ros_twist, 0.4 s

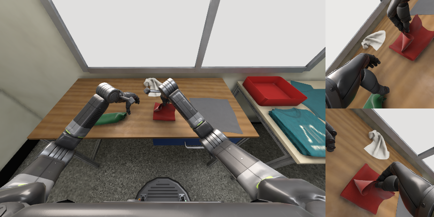R 560 -9 935, -3 -1 -100, 100 1 -3, 0, tips 13 39 126, 17 53 126, 2 51 127, -13 47 122, -28 49 110. L 521 182 940, 0 -1 -100, -93 38 0, 80, tips 15 0 124, 21 -94 125, 4 -94 125, -12 -95 122, -28 -96 107. Base. Head 0 49. Camera 74 1 1445, 65 0 -76, 0 -100 0

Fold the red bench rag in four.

right_twist: {linear: {x: 0.082, y: 0.000, z: -0.069}, angular: {x: 0.02, y: 0.38, z: 0.00}}
right_gripper: {position: 0.000}
right_thumb: {thumb_x: 0.000, thumb_y: 0.000, thumb_z: 0.000}
right_index: {index_x: 0.000, index_y: 0.000, index_z: 0.000}
right_middle: {middle_x: 0.000, middle_y: 0.000, middle_z: 0.000}
right_ring: {ring_x: 0.000, ring_y: 0.000, ring_z: 0.000}
right_little: {little_x: 0.000, little_y: 0.000, little_z: 0.000}
left_twist: {linear: {x: 0.000, y: 0.000, z: 0.000}, angular: {x: 0.00, y: 0.00, z: 0.00}}
left_gripper: {position: 0.079}
left_thumb: {thumb_x: 0.000, thumb_y: 0.000, thumb_z: 0.000}
left_index: {index_x: 0.000, index_y: 0.000, index_z: 0.000}
left_middle: {middle_x: 0.000, middle_y: 0.000, middle_z: 0.000}
left_ring: {ring_x: 0.000, ring_y: 0.000, ring_z: 0.000}
left_little: {little_x: 0.000, little_y: 0.000, little_z: 0.000}
cmd_vel: {linear: {x: 0.000, y: 0.000}, angular: {z: 0.000}}
head: {pan: 0.00, tilt: 0.00}
